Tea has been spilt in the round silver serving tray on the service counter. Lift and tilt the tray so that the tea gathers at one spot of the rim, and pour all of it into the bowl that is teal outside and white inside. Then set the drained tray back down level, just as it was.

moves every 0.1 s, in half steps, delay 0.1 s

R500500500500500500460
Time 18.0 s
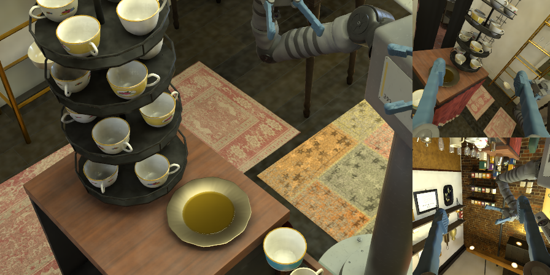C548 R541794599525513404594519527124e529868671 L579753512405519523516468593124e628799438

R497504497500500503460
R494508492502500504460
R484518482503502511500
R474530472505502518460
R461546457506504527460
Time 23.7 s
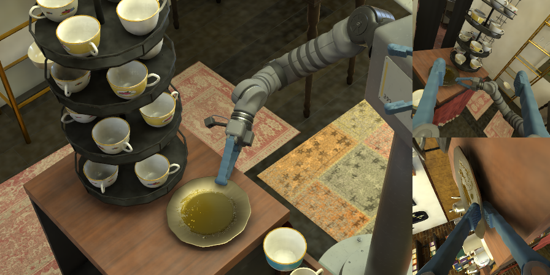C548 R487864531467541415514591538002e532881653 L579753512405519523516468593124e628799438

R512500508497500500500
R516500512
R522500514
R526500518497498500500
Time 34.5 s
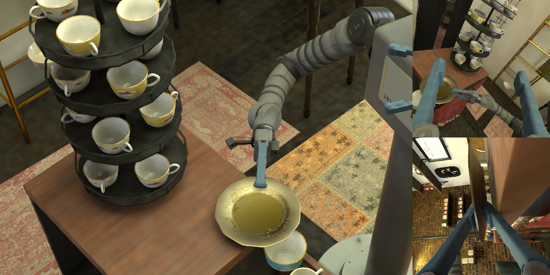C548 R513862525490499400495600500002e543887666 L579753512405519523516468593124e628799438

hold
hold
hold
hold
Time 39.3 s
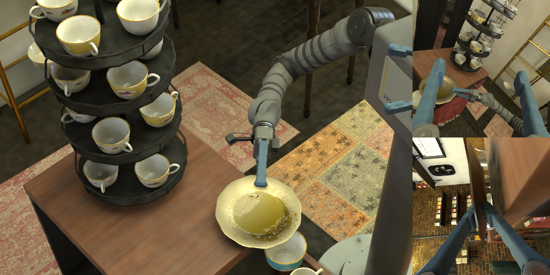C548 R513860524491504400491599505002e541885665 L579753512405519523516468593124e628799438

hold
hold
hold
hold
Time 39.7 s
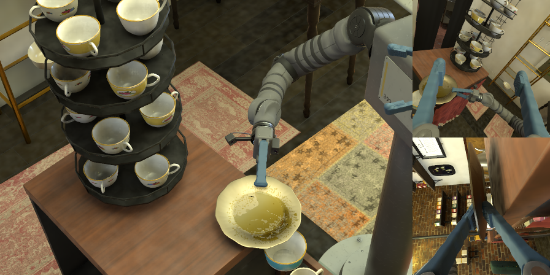C548 R513860524491504400491599505002e541885665 L579753512405519523516468593124e628799438

hold
hold
hold
hold
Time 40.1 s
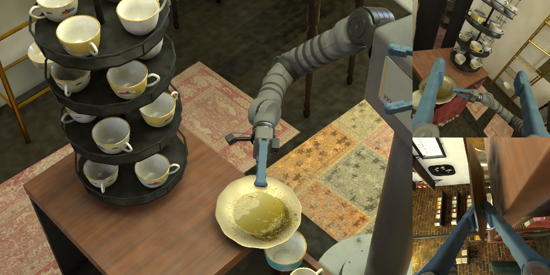C548 R513860524491504400491599505002e541885665 L579753512405519523516468593124e628799438

hold
hold
hold
hold
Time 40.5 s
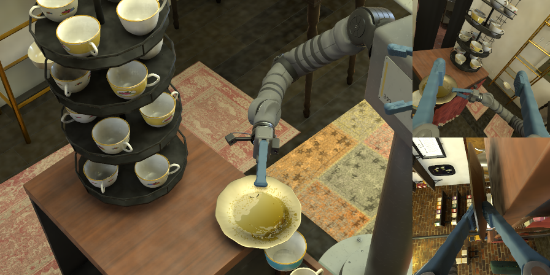C548 R513860524491504400491599505002e541885665 L579753512405519523516468593124e628799438

hold
hold
hold
hold
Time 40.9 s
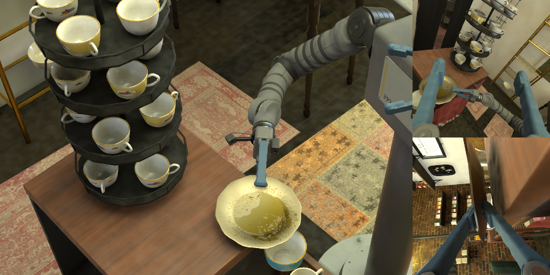C548 R513860524491504400491599505002e541885665 L579753512405519523516468593124e628799438

hold
hold
hold
hold
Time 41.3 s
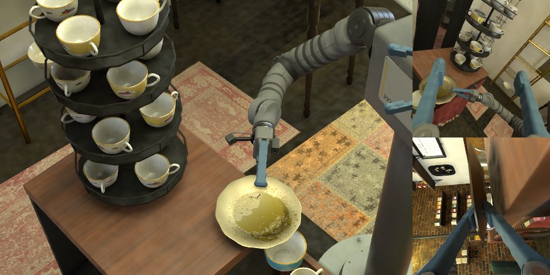C548 R513860524491504400491599505002e541885665 L579753512405519523516468593124e628799438

hold
hold
hold
hold
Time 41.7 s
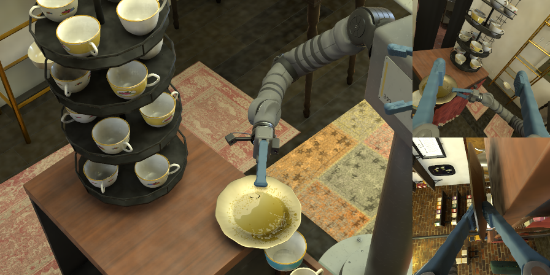C548 R513860524491504400491599505002e541885665 L579753512405519523516468593124e628799438

hold
hold
hold
hold
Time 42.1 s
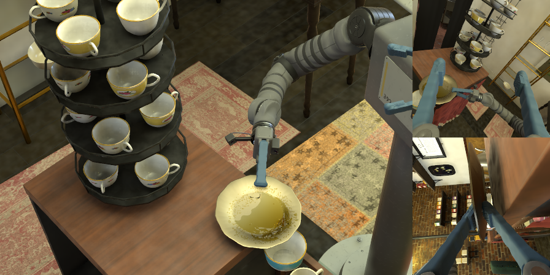C548 R513860524491504400491599505002e541885665 L579753512405519523516468593124e628799438

R501498499500500500500
hold
R501496499
R501496499499500501500
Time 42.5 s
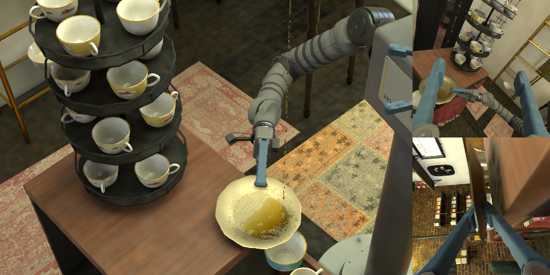C548 R513860524491505401491599506002e541885665 L579753512405519523516468593124e628799438

R501496499
R503496497499500501500
R504496498499500501500
hold
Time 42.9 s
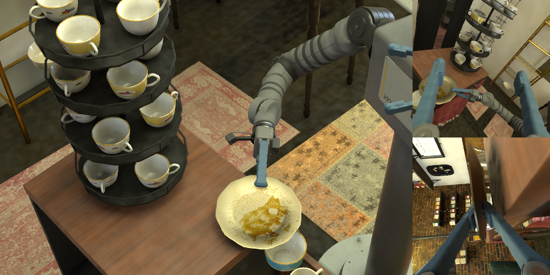C548 R513860524491506401490599506002e541885664 L579753512405519523516468593124e628799438

R503496500501500501500
R501496499
hold
R501494499499500501500
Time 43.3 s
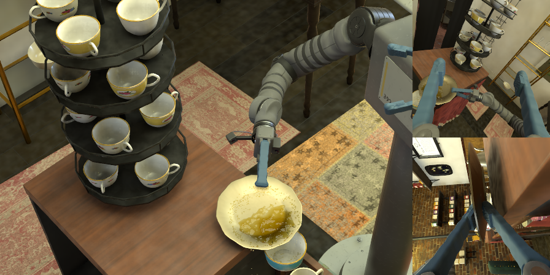C548 R514860524491507401490599508002e540885664 L579753512405519523516468593124e628799438

hold
R500496500499500501500
hold
R500498500499500501500
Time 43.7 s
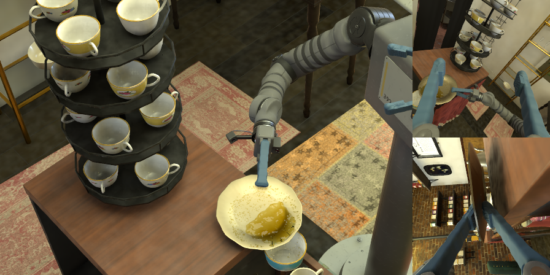C548 R514859524491508401489599509002e540885664 L579753512405519523516468593124e628799438

hold
R501496501499500501500
hold
R500496500
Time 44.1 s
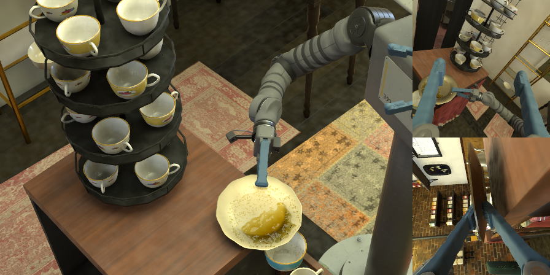C548 R514859524491508401489599509002e540885664 L579753512405519523516468593124e628799438

R500496500499500501500
hold
hold
hold
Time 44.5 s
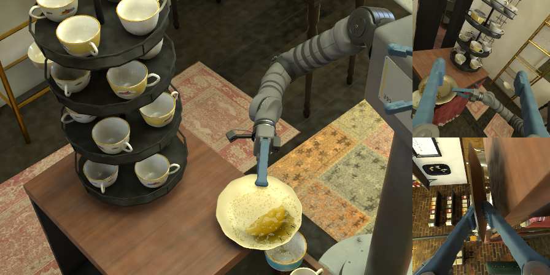C548 R514859524491509401488599510002e539884664 L579753512405519523516468593124e628799438

hold
hold
hold
R500498500500500500500
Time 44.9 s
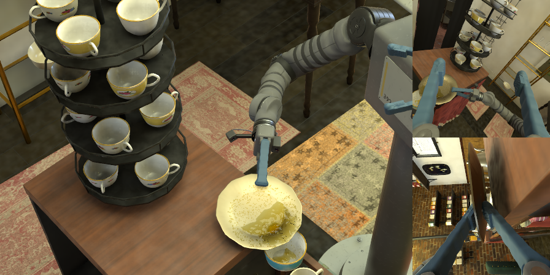C548 R514859524491508401488599510002e539884664 L579753512405519523516468593124e628799438

hold
R500496500499500501500
hold
hold
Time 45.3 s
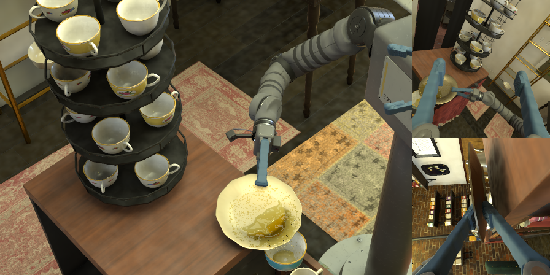C548 R514859524490509401488599510002e539884664 L579753512405519523516468593124e628799438

hold
hold
R500498500499500501500
hold
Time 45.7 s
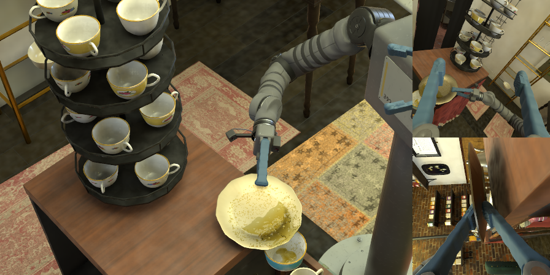C548 R514859524490509401488599510002e539884664 L579753512405519523516468593124e628799438

R500496500
hold
hold
R500498500500500500500
